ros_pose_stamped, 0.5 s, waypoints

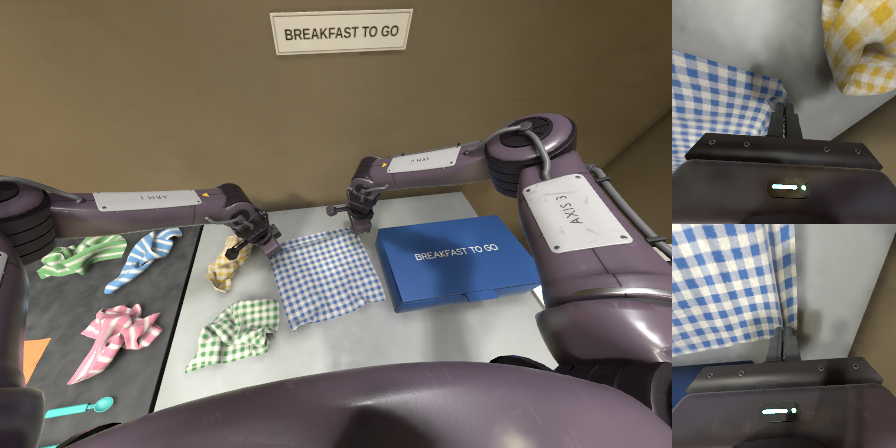R 584 -136 40, 18 4 -98, 97 14 18, 2. L 544 133 39, 24 -8 -97, 84 51 17, 2. Base. Head -8 52. Camera 132 -10 668, 61 -9 -79, -14 -99 0
right_pose: {position: {x: 0.5836, y: -0.1364, z: 0.0398}, orientation: {x: 0.652, y: 0.753, z: 0.074, w: 0.055}}
right_gripper: {position: 0.0020}
left_pose: {position: {x: 0.5437, y: 0.1334, z: 0.0389}, orientation: {x: 0.495, y: 0.859, z: 0.024, w: 0.126}}
left_gripper: {position: 0.0020}
base: {forward: 0.0000, left: 0.0000, turn_left: 0.000}
head: {pan: -0.139, tilt: 0.906}

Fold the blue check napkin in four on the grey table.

right_pose: {position: {x: 0.6013, y: -0.1371, z: 0.0207}, orientation: {x: 0.650, y: 0.752, z: 0.077, w: 0.068}}
right_gripper: {position: 0.0000}
left_pose: {position: {x: 0.5597, y: 0.1389, z: 0.0200}, orientation: {x: 0.475, y: 0.871, z: 0.043, w: 0.118}}
left_gripper: {position: 0.0038}
base: {forward: -0.0002, left: 0.0000, turn_left: 0.000}
